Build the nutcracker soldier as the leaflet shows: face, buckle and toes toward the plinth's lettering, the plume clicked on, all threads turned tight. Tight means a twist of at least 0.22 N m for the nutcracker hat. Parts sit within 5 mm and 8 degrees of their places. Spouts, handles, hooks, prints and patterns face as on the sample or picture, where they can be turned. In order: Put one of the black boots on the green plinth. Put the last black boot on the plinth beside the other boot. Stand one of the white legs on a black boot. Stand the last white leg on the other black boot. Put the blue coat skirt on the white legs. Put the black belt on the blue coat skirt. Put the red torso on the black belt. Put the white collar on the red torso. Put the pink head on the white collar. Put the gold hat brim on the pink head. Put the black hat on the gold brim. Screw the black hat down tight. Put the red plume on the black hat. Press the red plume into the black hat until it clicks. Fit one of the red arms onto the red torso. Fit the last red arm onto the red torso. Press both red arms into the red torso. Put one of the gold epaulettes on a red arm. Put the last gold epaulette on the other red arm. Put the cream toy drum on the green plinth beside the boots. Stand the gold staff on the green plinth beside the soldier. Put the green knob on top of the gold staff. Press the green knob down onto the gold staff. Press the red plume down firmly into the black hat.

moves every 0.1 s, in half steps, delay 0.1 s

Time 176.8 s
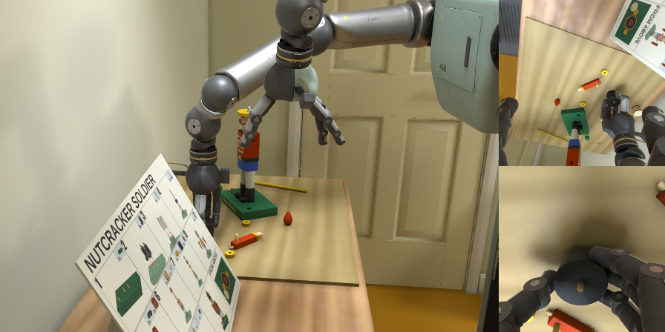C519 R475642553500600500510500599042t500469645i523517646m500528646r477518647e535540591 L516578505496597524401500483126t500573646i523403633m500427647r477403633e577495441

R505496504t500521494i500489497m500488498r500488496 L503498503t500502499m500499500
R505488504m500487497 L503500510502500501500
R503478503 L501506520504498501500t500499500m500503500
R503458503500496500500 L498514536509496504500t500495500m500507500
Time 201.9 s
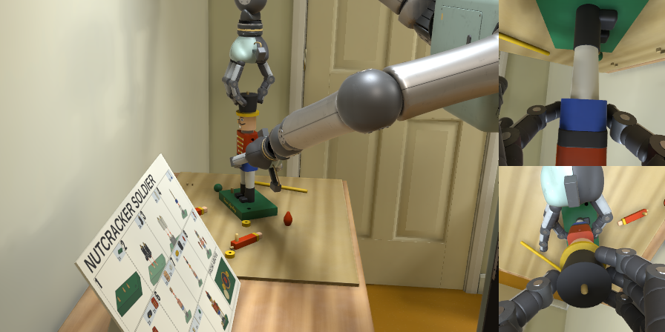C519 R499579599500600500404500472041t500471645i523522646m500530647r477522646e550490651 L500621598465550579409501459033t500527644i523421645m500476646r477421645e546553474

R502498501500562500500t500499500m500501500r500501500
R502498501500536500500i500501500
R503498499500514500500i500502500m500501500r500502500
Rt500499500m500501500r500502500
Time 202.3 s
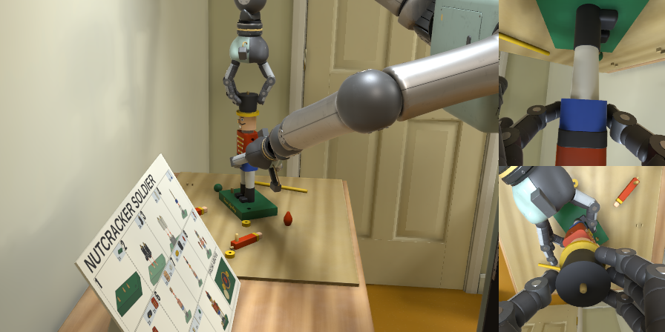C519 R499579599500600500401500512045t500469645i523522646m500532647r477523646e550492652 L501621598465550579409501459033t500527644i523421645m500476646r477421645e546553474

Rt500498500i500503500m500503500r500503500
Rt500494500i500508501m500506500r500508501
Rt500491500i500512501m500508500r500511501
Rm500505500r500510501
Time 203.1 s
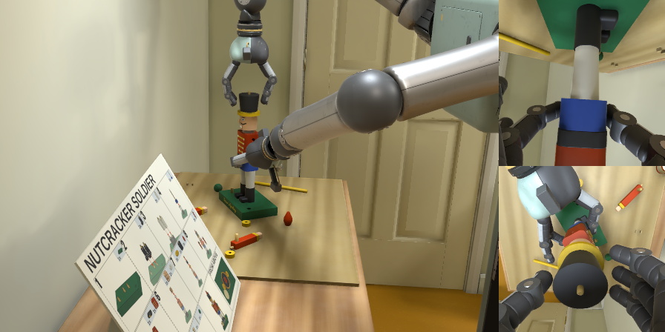C519 R499579599500600500400500494059t500461645i523536647m500538647r477535647e550492652 L501621598465550579409501459033t500527644i523421645m500476646r477421645e546553474

R503498497500400500500
R503498497500396500500e506484490
R504498500500396500500
R504498500500396500500e508480486
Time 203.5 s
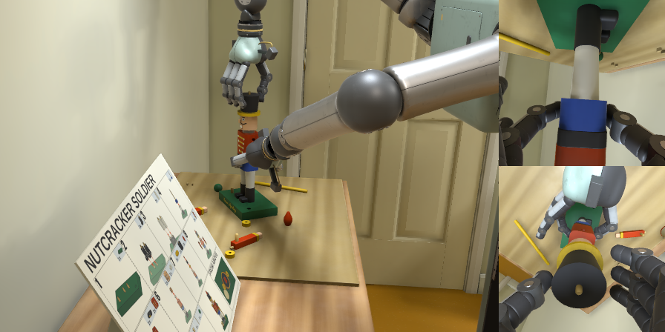C519 R499579599500600500431500428058t500462645i523537647m500537647r477536647e551489650 L501621598465550579409500459033t500527644i523421645m500476646r477421645e546553474

R503500499500398500500
R503498499500398500500e499496493
R503498499500396500500
R502498501500396500500e497504497
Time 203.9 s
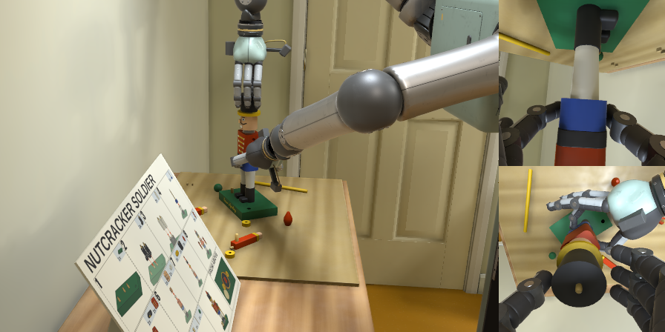C519 R499579599500600500510500401058t500462645i523537647m500537647r477536647e553485648 L501621598465550579409500460033t500527644i523421645m500476646r477421645e546553474

R503498499499396502500
R503498499499398502500e497502497
R503498499502398501500e493504495
R502500501502400501500
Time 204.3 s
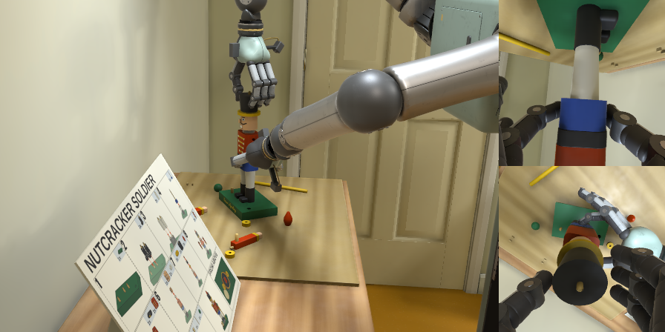C519 R499579599500600500570500429058t500462645i523537647m500537647r477536647e553485649 L501621598465550579409500459033t500527644i523421645m500476646r477421645e546553474

R502500501500400500500e494506498
R503498499500400500500
R503498499500398500500
R503498499500398500500e497502497
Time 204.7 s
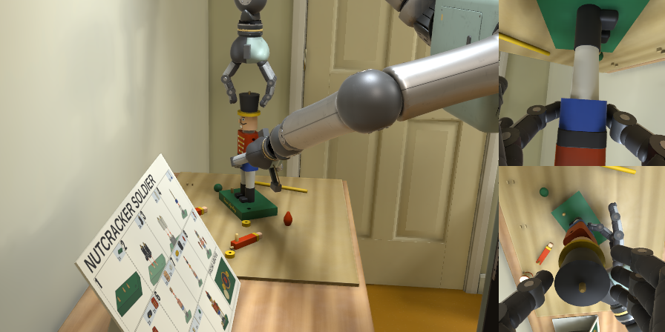C519 R499579599500600500600500496058t500462645i523537647m500537647r477536647e553485649 L501621598465550579409500459033t500527644i523421645m500476646r477421645e546553474

R503498499500398500500
R502498501500394500500e494506498
R502498501499394502500
R502498501499400502500e496504499
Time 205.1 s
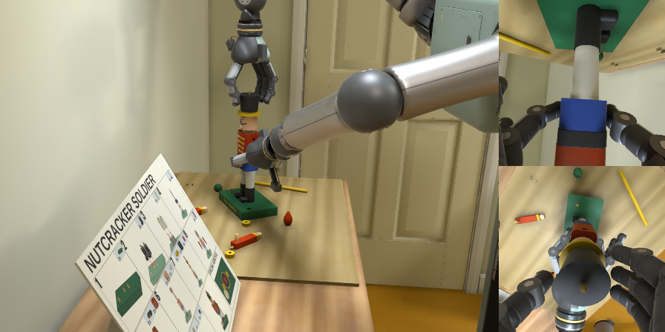C519 R499579599501600500574500568058t500462645i523537647m500537647r477536647e553485648 L501621598465550579409500460033t500527644i523421645m500476646r477421645e546553474

R503498499502398501500
R501498498502398501500e497500492
R501498498500396500500e494508500
R503500499500396500500
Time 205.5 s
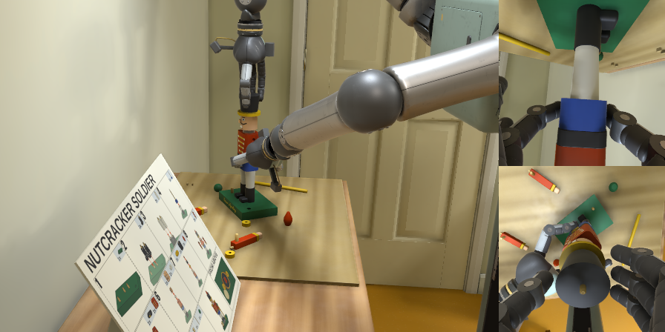C519 R499579599500600500497500600058t500462645i523537647m500537647r477536647e553485648 L501621598465550579409500460033t500527644i523421645m500476646r477421645e546553474

R503500499500396500500e496504499
R503498499500398500500i500499500m500499500r500499500
R503498499500414500500t500504500i500496500m500495500r500496500
R503498499500434500500t500508500i500492500m500492500r500492500
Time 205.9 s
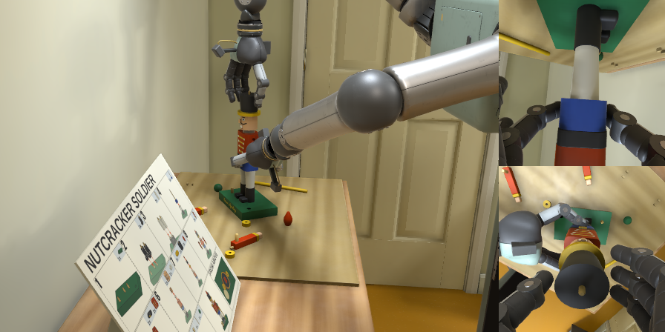C519 R499579599500600500437500577057t500462645i523537647m500537647r477536647e553485648 L501621598465550579409500459033t500527644i523421645m500476646r477421645e546553474

R503498499500460500500t500511500i500489500m500489500r500493500
Rt500505500i500495500m500494500r500495500
Rt500501500i500495500m500495500r500495500
Rt500506498i500498499m500496498r500497499
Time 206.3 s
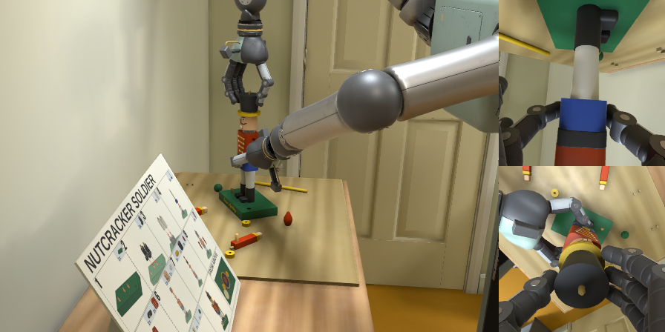C519 R499579599500600500420500560044t500468646i523528647m500529647r477528647e554483647 L501621598465550579409500459033t500527644i523421645m500476646r477421645e546553474

Rt500515495i500494498m500492497r500493498
R503498499500514500500t500523492i500491497m500488496r500491497
R503498499500536500500m500487497r500492498 Lm500543477
R502496501499564502500t500519494i500494498m500483496r500493498
R502496501500586500500t500517495i500497500m500482496
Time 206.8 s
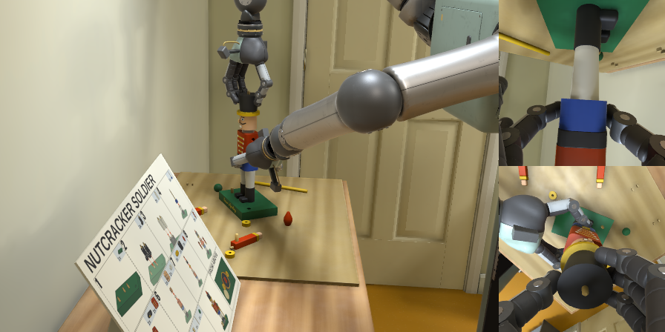C519 R499580599500600500428500569041t500473644i523521644m500531647r477523645e553484647 L501621598465550579409501460033t500527644i523421645m500476646r477421645e546553474

R502496501500600500500t500516496r500494499
R503496499500604500500t500515496i500498500
R503496497500604500500m500483497r500495499
R503498499500602500500t500514496i500499500m500484497r500496499
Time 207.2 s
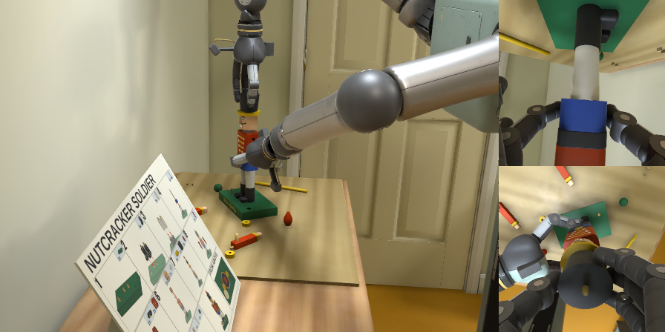C519 R499580599500600500490500599041t500472644i523520645m500531647r477522645e551488650 L501621598465550579409500460033t500527644i523421645m500476646r477421645e546553474

R503498499500602500500t500512497m500485497r500497499e497502497
R505496498500600500500t500511497i500501500m500486497e500494494
R505498498500604500500
R503498497500606500500t500510498r500498500e498500495
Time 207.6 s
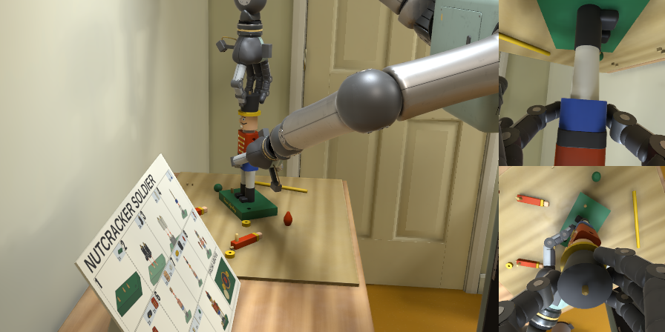C519 R499579599500600500561499579041t500472644i523520645m500531647r477523646e551490651 L501621598465550579408500460033t500527644i523421645m500476646r477421645e546553474

R501498498500604500500
R503498497500602500500i500499500e497502497
R503498497500602500500i500500501m500487497e500496496
R503498499500600500500t500509497
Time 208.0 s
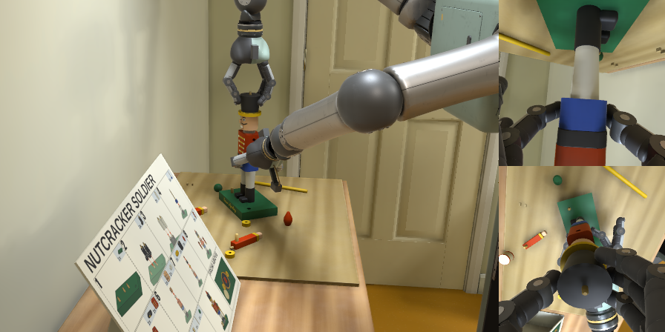C519 R499580599501600500599499513041t500472645i523521645m500531647r477523646e550490651 L501621597465550579409500460033t500527644i523421645m500476646r477421645e546553474

R503498497500600500500i500501500r500499499e499500497
R501498498499600502500t500508498m500488498e500496494
R501498496500604500500
R503498499500602500500t500510498m500487498r500498500e498500495
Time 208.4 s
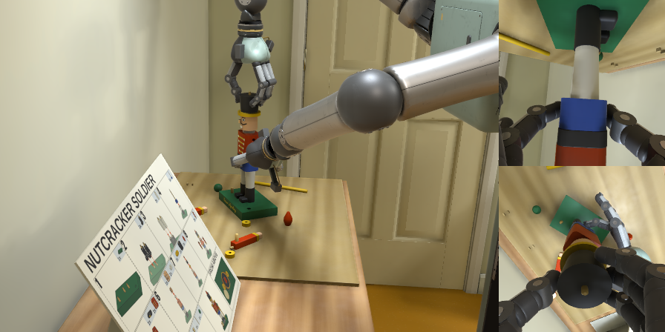C519 R499580599500600500581500442042t500471645i523522645m500531647r477523646e551490651 L501621597465550579409500459033t500527644i523421645m500476646r477421645e546553474

R501498498500604500500t500511497i500499500m500487497
R501498498500606500500r500497499e497502497
R503498499500606500500t500512497i500498500m500486497e500496496
R503498499500604500500t500511497r500497499
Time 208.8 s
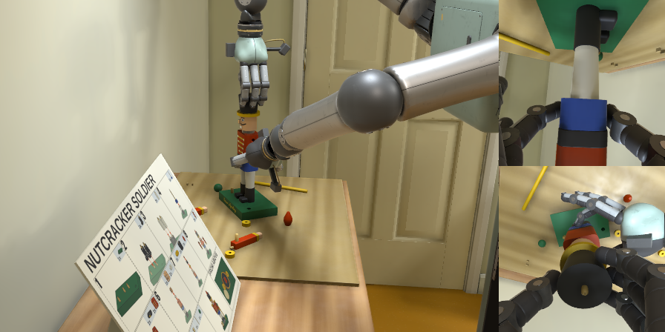C519 R499580599500600500518500402041t500471645i523521645m500530647r477522646e550490651 L501621597465550579409501459033t500527644i523421645m500476646r477421645e546553474

R501498498500600500500e497502497
R500498500499602502500e500498494
R500498500499604502500
R503498499500604500500e498500495
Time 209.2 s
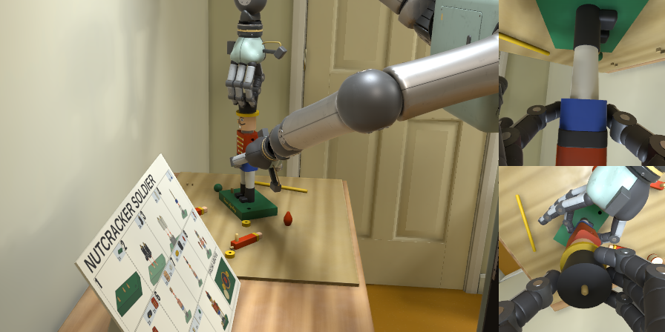C519 R499580599500600500437500423041t500471645i523521645m500530647r477522645e550491651 L500621597465550579409501459033t500527644i523421645m500476646r477421645e546553474

R502498501500604500500t500510498m500487497r500498500e499496493
R503498499500602500500t500509499i500500499m500488498
R503498499500586500500t500504499i500500499m500495499r500499500
R502498501500566500500t500500499i500501500m500501500r500500499e494510500
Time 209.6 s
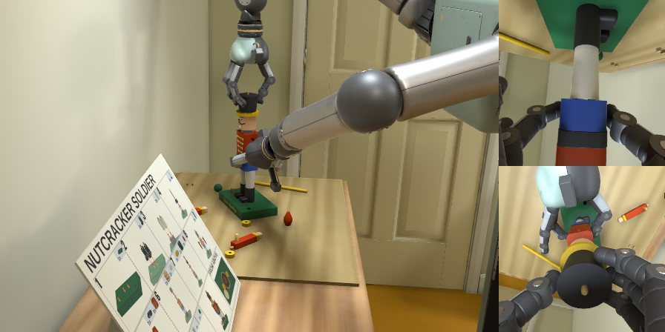C519 R499580599500600500402500479042t500471645i523521645m500530647r477522646e550491651 L501621598465550579409501459033t500527644i523421645m500476646r477421645e546553474

R502498501500540500500r500501500
Rt500500499m500501500
R503498499500502500500t500499500i500502500m500501500r500502500
Rt500499500i500503500m500502500r500503500
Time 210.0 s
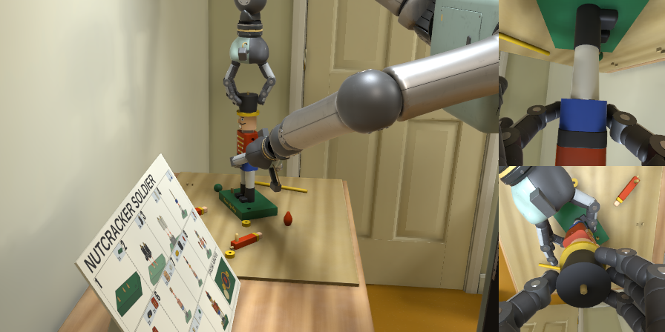C519 R499580599500600500401500511045t500469645i523521645m500532647r477523646e550492651 L501621598465550579409501459033t500527644i523421645m500476646r477421645e546553474

Rt500495500i500507500m500505499r500507500
Rt500491500i500513501m500507500r500511501
Rt500490500m500505499r500510501
R503498499500490500500t500494500i500509501m500501500
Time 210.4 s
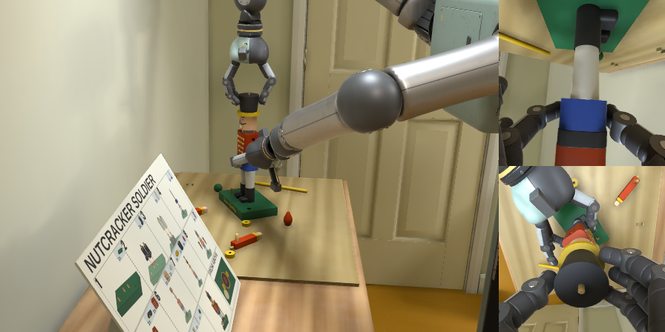C519 R499580599500600500401500511053t500465645i523527645m500536647r477529646e550492651 L501621598465550579409501459033t500527644i523421645m500476646r477421645e546553474

R503500499500468500500t500499500r500504500
R503500499500442500500
R503498497500414500500t500502500m500499500e504486491
R503498497499400502500
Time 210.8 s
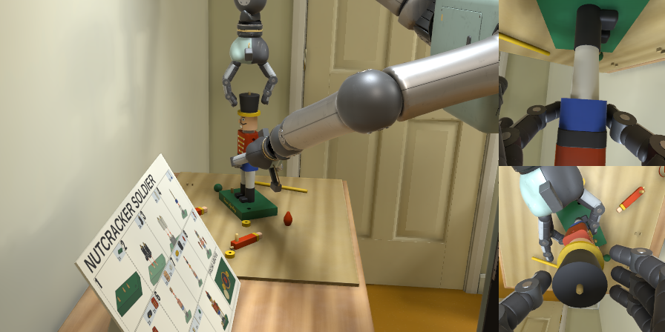C519 R499580599500600500401500488059t500460645i523536646m500537647r477536646e550492651 L501621598465550579409500459033t500527644i523421645m500476646r477421645e546553474

R503498499499398502500e507482488
R503498499500394500500
R503496499502394501500
R503498499502394501500
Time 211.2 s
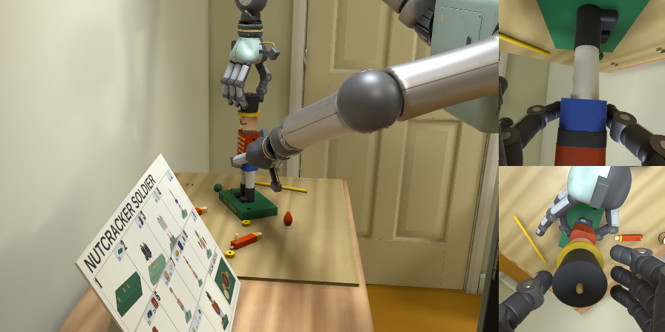C519 R499580599500600500444500417058t500461645i523536646m500537647r477536646e552487649 L501621598465550579409500459033t500527644i523421645m500476646r477421645e546553474

R503500499500396500500
R504500500500398500500e499496493
R502498501500398500500e494506500
R502498501500396500500
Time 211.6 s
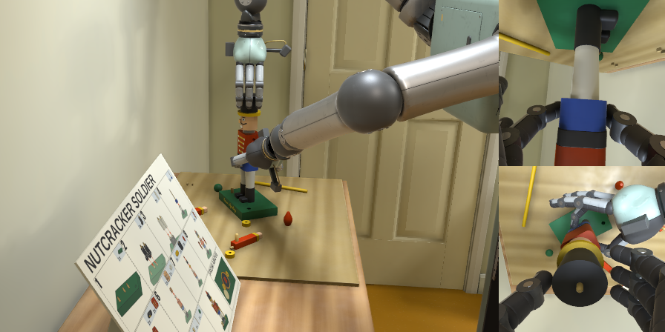C519 R499580599500600500510500400058t500461645i523536646m500537647r477536646e553485648 L501621598465550579409500460033t500527644i523421645m500476646r477421645e546553474

R503500499500394500500e497502497
R503498497500396500500e495504496
R503498499500398500500
R502498501501396503500e497502497
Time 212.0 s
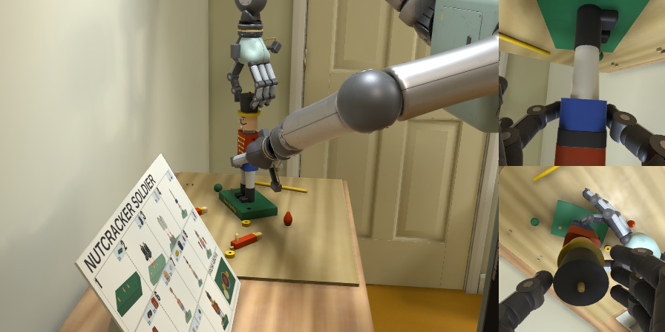C519 R499580599501600500577499436058t500461645i523536646m500537647r477536646e553486649 L501621598465550579409500459033t500527644i523421645m500476646r477421645e546553474

R502498501501394503500
R502498501500396500500e494506498
R503498499500394500500
R503500499500396500500e495502496
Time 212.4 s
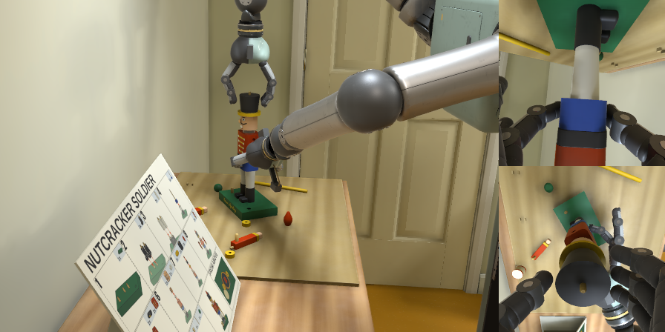C519 R499579599500600500600500509058t500461645i523536646m500537647r477536646e553485649 L501621598465550579409500459033t500527644i523421645m500476646r477421645e546553474

R503498499502400501500e495504496
R502498501500398500500
R503498499500394500500e497504497
R501498498500394500500
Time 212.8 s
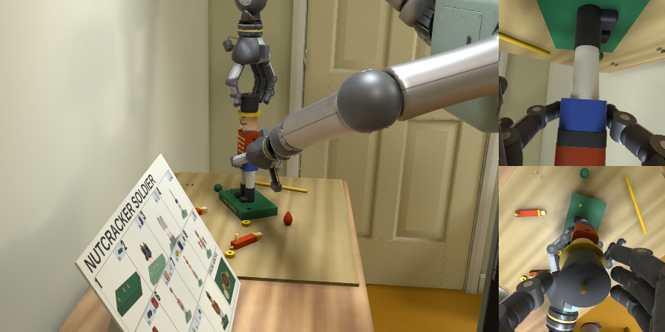C519 R499580599501600500556500583058t500461645i523536646m500537647r477536646e553485648 L501621598465550579409500460033t500527644i523421645m500476646r477421645e546553474

R502500501500398500500e494504498
R503498499499396502500
R503498499499394502500e497502497
R503498499502406501500t500503500i500497500m500496500r500497500e493508497
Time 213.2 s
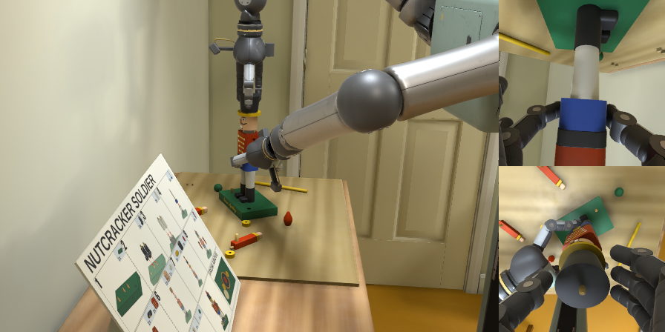C519 R499580599500600500492500600058t500461645i523536646m500537647r477536646e553485649 L501621598465550579409500460033t500527644i523421645m500476646r477421645e546553474

R501498498500426500500t500507500i500493500m500493500r500493500
R501498498500454500500t500510500i500490500m500490500r500490500
R503498499t500512500i500488500m500488500r500488500
Rt500512500i500488500m500488500r500488500
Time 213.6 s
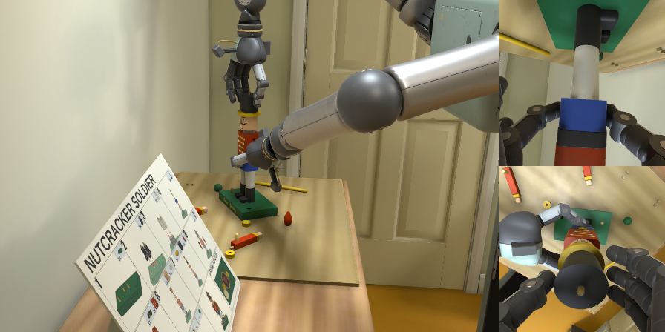C519 R499580599500600500441500581048t500466645i523531646m500531647r477531646e553485648 L501621598465550579409500460033t500527644i523421645m500476646r477421645e546553474

R502500501500500500500t500501500i500493500m500499499r500492500
R502500501t500510497i500498499m500493498r500498499
Rt500521492i500495497m500487495r500495497
R503500499500512500500t500531488i500491496m500482495r500491496
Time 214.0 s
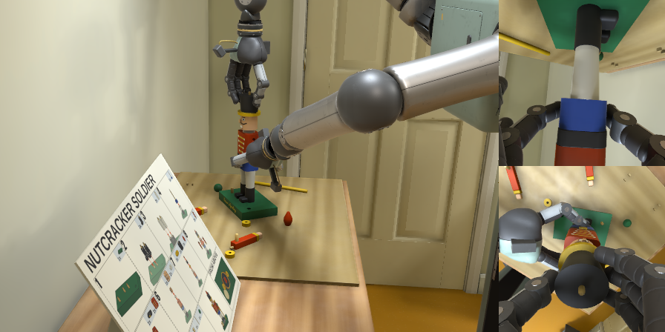C519 R499580599500600500439500579041t500470645i523521646m500529647r477523646e553485648 L501621598465550579409500459033t500527644i523421645m500476646r477421645e546553474

R503498499500532500500t500528489r500490497
R503498499500558500500t500528489i500492498m500477494r500486496
R503498499500580500500m500475493r500485496
R503498499500594500500
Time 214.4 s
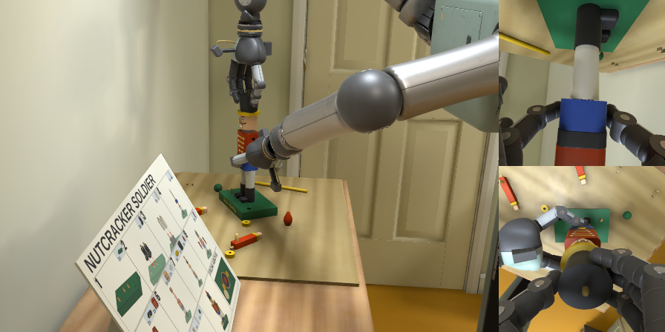C519 R499580599500600500459500591039t500474644i523517644m500530647r477523646e552487649 L501621598465550579409500460033t500527644i523421645m500476646r477421645e546553474

R503498499500602500500i500494498
R504496500500602500500e492516503
R503496499500602500500e499502497
R503496497499600502500e500498496
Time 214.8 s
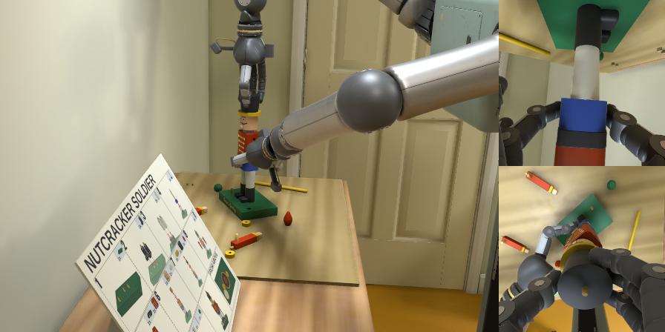C519 R499580599500600501531499595039t500473644i523516644m500530647r477523646e550490651 L501621598465550579408500460033t500527644i523421645m500476646r477421645e546553474

R503496497499600502500
R503496497498604499500e499498497
R503496499498604499500
R503498497500602500500e498500495
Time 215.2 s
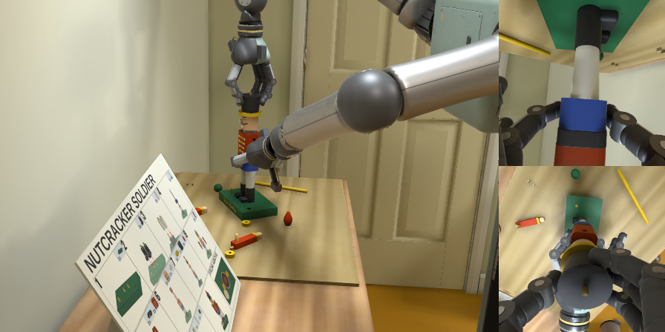C519 R499580599501600500588499548039t500473644i523516644m500530647r477523646e550490651 L501621598465550579409500460033t500527644i523421645m500476646r477421645e546553474

R503496497500600500500e500496494
R503496497499598502500
R501498496499600502500e494506498
R501498498500602500500e497498492
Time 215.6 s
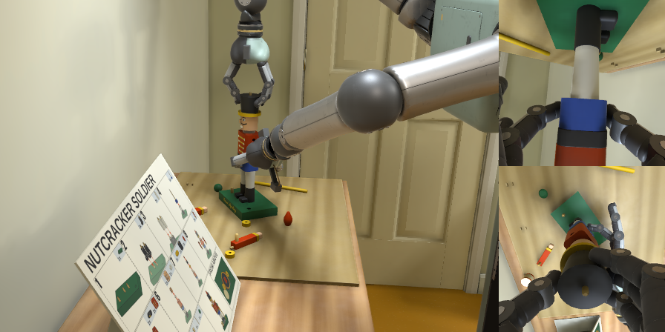C519 R499580599500600500597500475039t500473644i523516644m500530647r477523646e550490651 L501621597465550579409500460033t500527644i523421645m500476646r477421645e546553474

R503496499500602500500
R503498499500600500500e498500495
R501498498500602500500e500496494
R501496498500600500500
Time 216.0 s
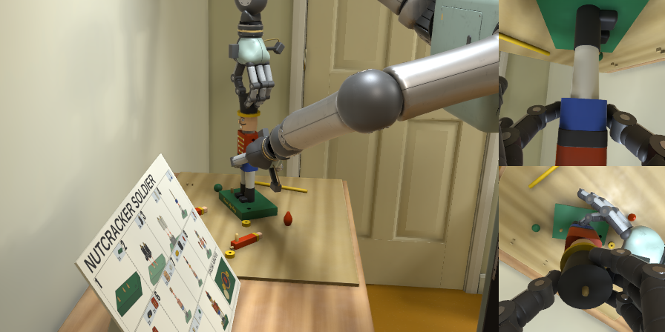C519 R499580599500600500553500415039t500473644i523516644m500530647r477523646e550490651 L501621597465550579409501460033t500527644i523421645m500476646r477421645e546553474

R501496498500602500500e498500495
R501498498500590500500
R503498499500570500500e497502497
R503496499500544500500
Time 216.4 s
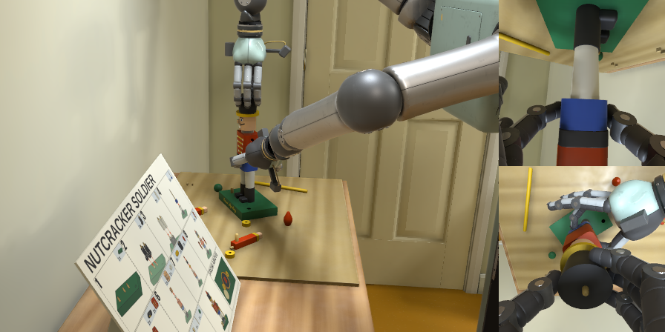C519 R499580599500600500484500401039t500473644i523516644m500530647r477523646e550490651 L501621597465550579408501460033t500527644i523421645m500477646r477421645e546553474

R502496501499520502500
hold
R503496499500502500500
hold
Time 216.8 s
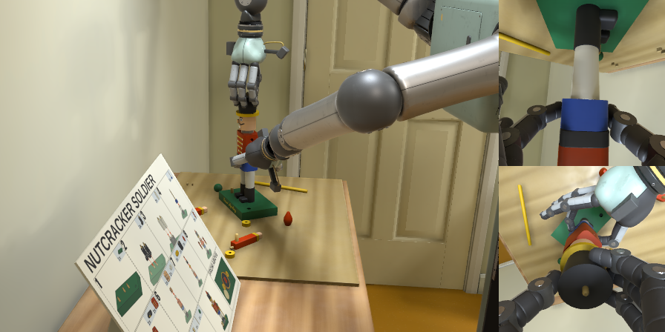C519 R499580599500600500465499406039t500474644i523516644m500530647r477523646e550491652 L501621598466550579408501460033t500528644i523421645m500477646r477421645e546553474

hold
hold
hold
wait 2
R503494499500510500500
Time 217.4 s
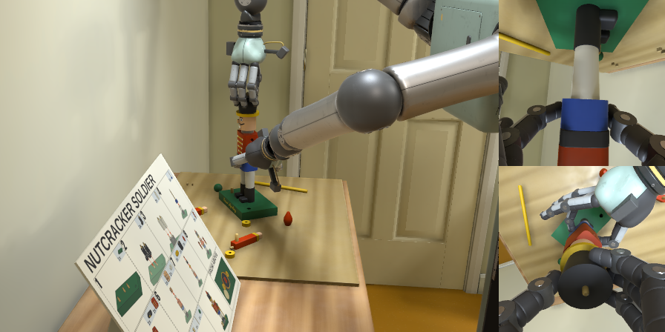C519 R499580599500600500465500406039t500473644i523516644m500530647r477523646e550491651 L501621598466550579408501460033t500528644i523421645m500477645r477421645e546553474

R503494499500520500500
R501496498500532500500e500492489
R501496498500540500500
R503494499502536501500e499496493
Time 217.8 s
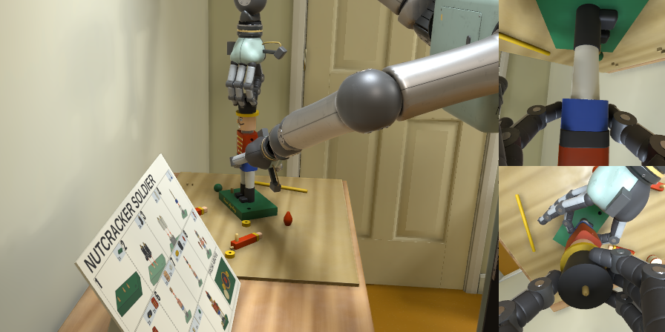C519 R499580599500600500450500413039t500473644i523516644m500530647r477523646e550490651 L501621598466550579408501460033t500528644i523421645m500477645r477421645e546553474

R503496499500526500500
R503496499500516500500 Lm500541479
hold
hold
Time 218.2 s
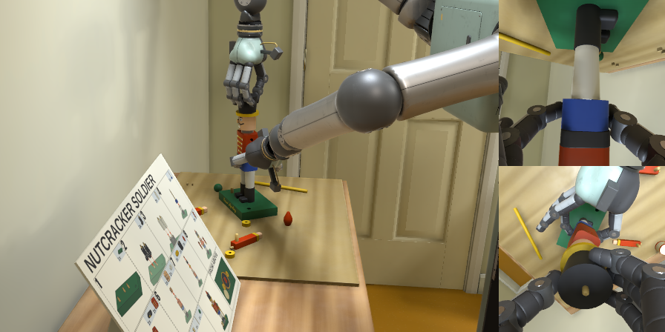C519 R499580599500600500437500422039t500473644i523516644m500530647r477523646e550490651 L501621598466550579408501460033t500528644i523421645m500477645r477421645e546553474

R503496499500508500500
R503496499500518500500
R503496499500530500500
R503494499500536500500
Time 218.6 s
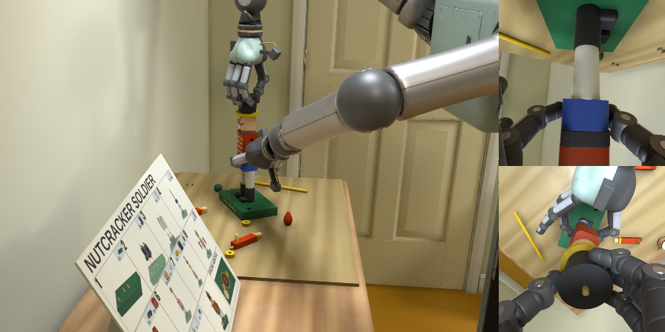C519 R499580599500600500431500428039t500473644i523516644m500530647r477522646e550491651 L501621598466550580408501460033t500528644i523421645m500477645r477421645e546553474

R502494501500532500500
R502496501500524500500e499498493
R503496499
R503496497502506501500
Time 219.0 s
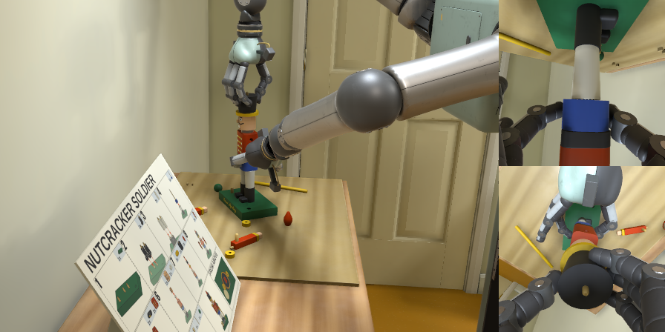C519 R499580599500600500418500442039t500473644i523516644m500530647r477522646e550491652 L501621598466550580408501461033t500528644i523421645m500477645r477421645e546553474

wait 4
L503498499
hold
hold
Rt500520493i500496499m500481495r500490497
Rt500507498i500499500m500493499r500497499 L502498501500494500500
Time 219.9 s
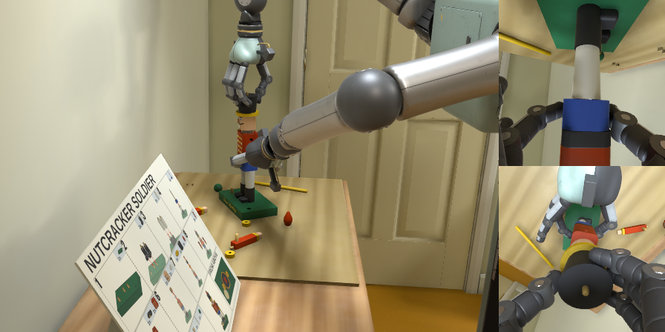C519 R499580599500600500418500442039t500473644i523516644m500530647r477522646e550491651 L501621598466550580408501461033t500528644i523421645m500477645r477421645e546553474

Rt500499500i500501500m500501500r500501500
L503498499500492500500
Ri500502500m500501500 L503498499500490500500t500476492m500532487
Rt500500499i500502500r500500499 L503498499500492500500t500492498m500512497
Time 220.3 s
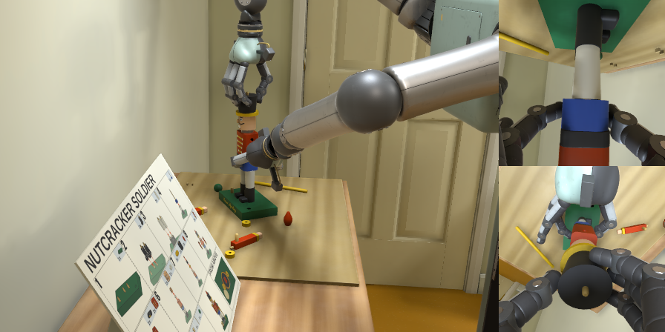C519 R499580599500600500418500443044t500471644i523516644m500532647r477525646e550491651 L501621598463551578410501457033t500528644i523421645m500477645r477421645e546553474

Rt500498500i500504500m500503500r500502500 L502498501499494502500t500501500m500501500
Rt500494500i500512501m500506500r500508500 Lm500500499
Rt500488500i500522501m500509499r500514500 L503498499t500501500m500500499
Rt500488500i500520502m500508499r500514500 L503498497m500500499
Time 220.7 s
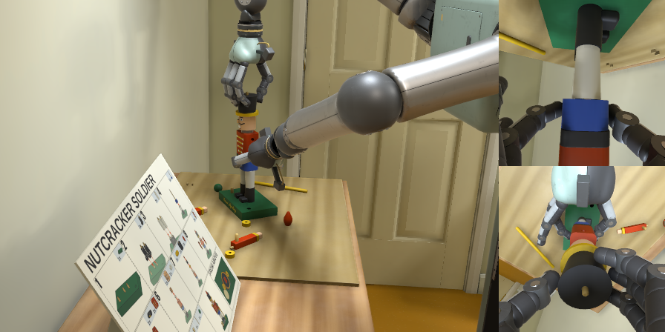C519 R499580599500600500417500443050t500468644i523523645m500536647r477529646e550491651 L501621598461551577411500454037t500530645i523421645m500475646r477421645e546554474

Rt500493500i500512501m500504499r500508500 L506494491t500502500m500498500
R505496498m500501500 L509484478t500507500i500492496m500492501r500492496
R505492498m500498500e503490493 L514474460496502499500t500508500i500486492m500490501r500486492
R506478496500498500500e511476489 L516466440490502498500t500505500i500486492m500492501r500486492
